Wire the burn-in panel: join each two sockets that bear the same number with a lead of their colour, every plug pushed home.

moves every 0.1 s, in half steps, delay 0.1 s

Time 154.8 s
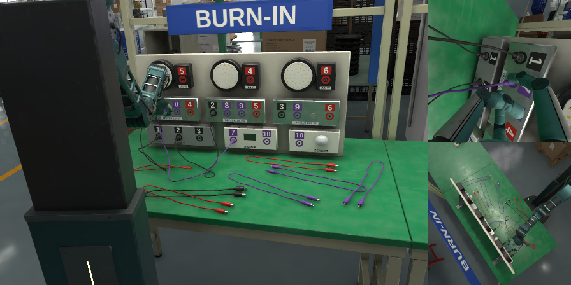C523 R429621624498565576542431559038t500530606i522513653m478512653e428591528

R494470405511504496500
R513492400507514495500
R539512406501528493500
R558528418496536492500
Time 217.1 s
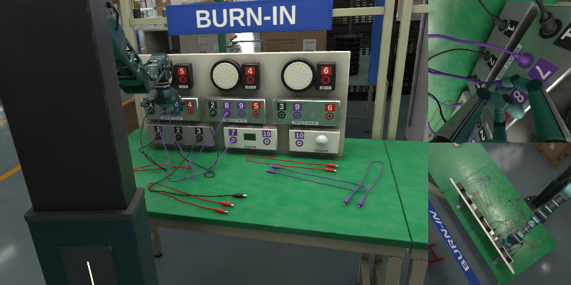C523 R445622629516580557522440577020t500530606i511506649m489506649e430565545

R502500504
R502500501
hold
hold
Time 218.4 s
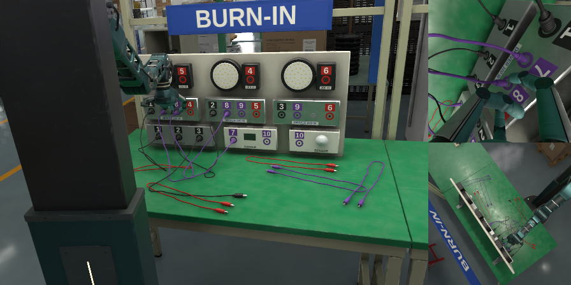C523 R445622629516580558522440577040t500530606i523514651m477514651e430566544

Ri499499501
hold
hold
R496504492504500498500
R494508482510502498500
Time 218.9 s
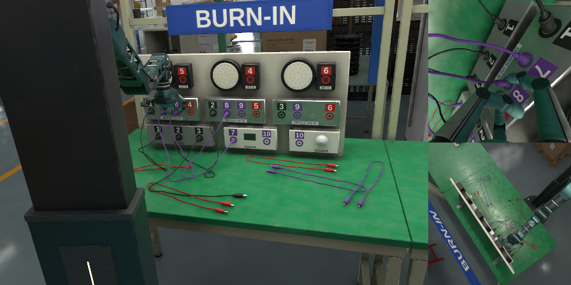C523 R445622629517579559521439576038t500530606i522513652m478513653e430567543

R493510477512502497500
R493508477514502496500
R492508478512500494500
R493508479511500496500
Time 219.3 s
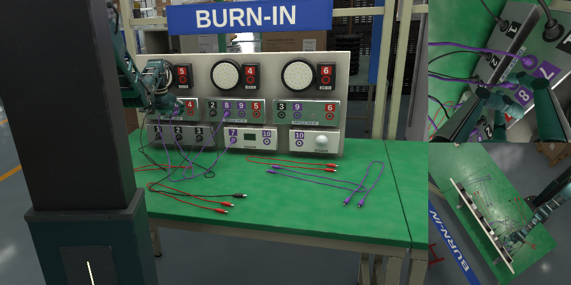C523 R444624625519574565521432571038t500530606i522513652m478513653e428574536

R497506488
hold
R500500500
hold
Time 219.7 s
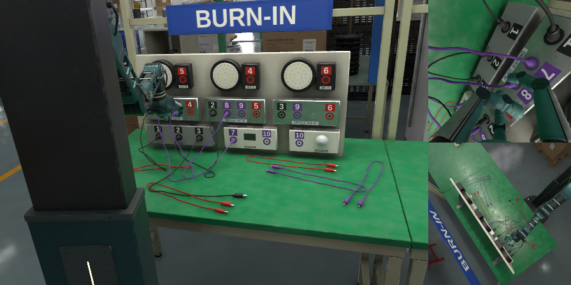C523 R443625623520571568520429568037t500530606i522513652m478513653e427578531

hold
Ri486492498m514492498
Ri479488490m521488490
Ri479488489m521488488
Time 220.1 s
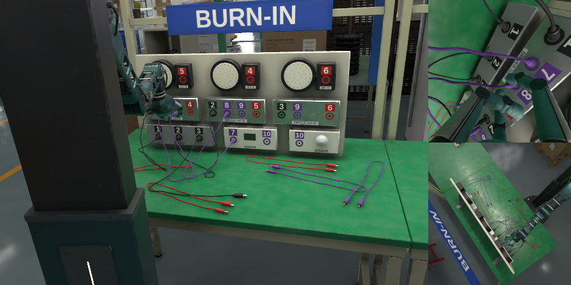C523 R443625623520571568520430568021t500530606i511507650m489506650e427578531

Ri481489487m518489487
hold
hold
Ri486492491
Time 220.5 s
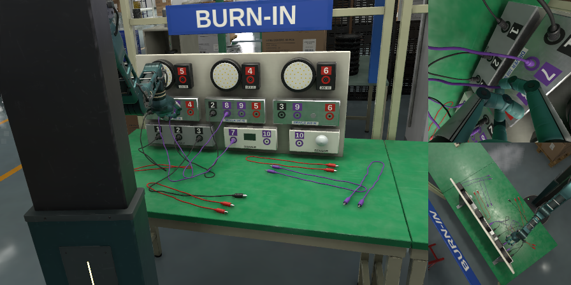C523 R443625623520571568520429568014t500530606i506504647m493504647e427578531

hold
hold
R500498500
R502498504
R504498511
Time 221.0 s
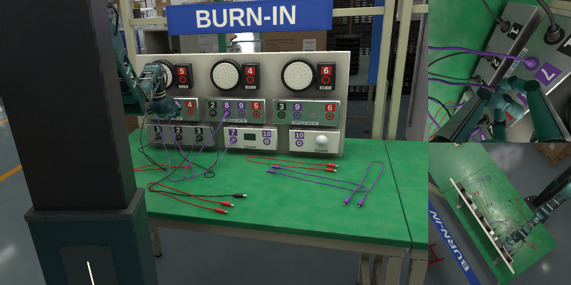C523 R443625623520571567520430568014t500530606i506504647m493504647e427578531

R505498519
R507496526i481489486m515491490
R509496530i481489485m519489484
R511498534
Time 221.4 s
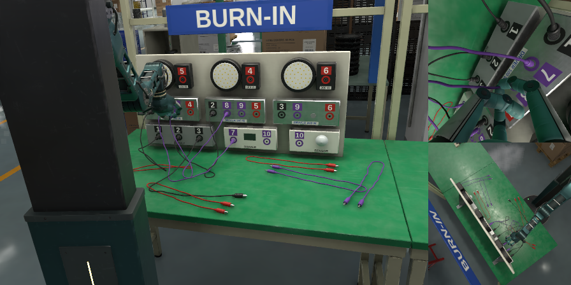C523 R443625625520572567520430569013t500530606i506503646m494504646e427575534

R511500532
R509498533
hold
hold
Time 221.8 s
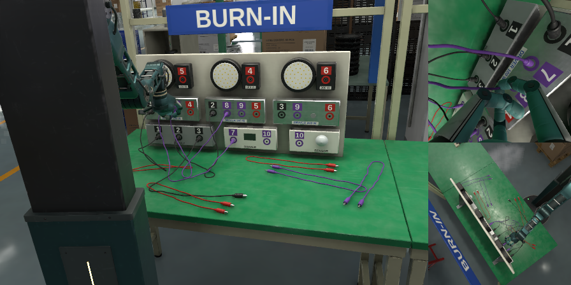C523 R444625625520572567520431569012t500530606i505503645m494503645e428574535

R509498530
R505496519
R502496507
R498498499
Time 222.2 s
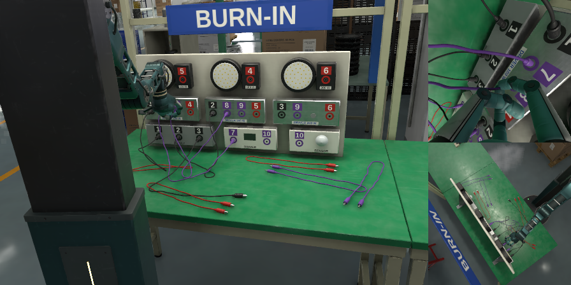C523 R444625625520571567520430569012t500530606i505503645m494503645e427576534

R498498493
R496498492
hold
hold
